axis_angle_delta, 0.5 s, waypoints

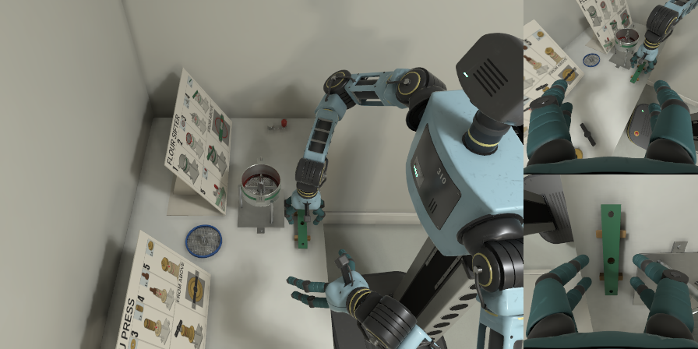R 349 -161 64, 0 0 -100, 99 -14 0, 58, tips 19 -37 131, 19 37 131, -19 37 131, -19 -37 131. L 385 150 331, 33 -72 -61, -92 -39 -3, 112, tips 19 66 131, 19 -66 131, -19 -66 131, -19 66 131. Base. Camera 551 532 1203, -6 -61 -79, -99 11 -1

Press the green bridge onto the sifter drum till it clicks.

right position: 0.2 0.0 -3.9; rotation: -0.41 0.85 -0.33 0.2; gripper: 4.1; thumb: 0.0 0.9 0.0; index: 0.0 -0.9 0.0; middle: 0.0 -0.9 0.0; ring: 0.0 0.9 0.0
left position: 0.0 0.0 0.0; rotation: -0.02 1.00 -0.03 0.1
base: 0.0 0.0 0.0
